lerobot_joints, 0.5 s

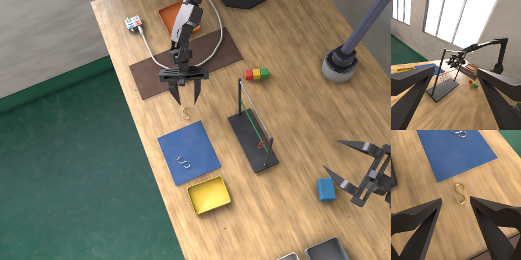R joints 32 24 101 34 28 124, 476 -148 798, 28 49 -83, 88 -48 1, 44. L joints 9 -30 159 112 62 62, 282 265 985, 43 -90 -3, -86 -42 27, 66. Camera 620 389 1823, -10 -39 -92, -86 49 -11
{"right_j1.pos": 31.8, "right_j2.pos": 23.8, "right_j3.pos": 101.2, "right_j4.pos": 34.5, "right_j5.pos": 28.2, "right_j6.pos": 123.5, "right_grip.pos": 67, "left_j1.pos": 9.1, "left_j2.pos": -30.2, "left_j3.pos": 158.7, "left_j4.pos": 112.1, "left_j5.pos": 62.3, "left_j6.pos": 62.4, "left_grip.pos": 100}

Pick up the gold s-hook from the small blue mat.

{"right_j1.pos": 31.8, "right_j2.pos": 27.9, "right_j3.pos": 100.2, "right_j4.pos": 39.7, "right_j5.pos": 23.8, "right_j6.pos": 119.8, "right_grip.pos": 67, "left_j1.pos": 9.1, "left_j2.pos": -30.2, "left_j3.pos": 158.7, "left_j4.pos": 112.1, "left_j5.pos": 62.3, "left_j6.pos": 62.4, "left_grip.pos": 100}
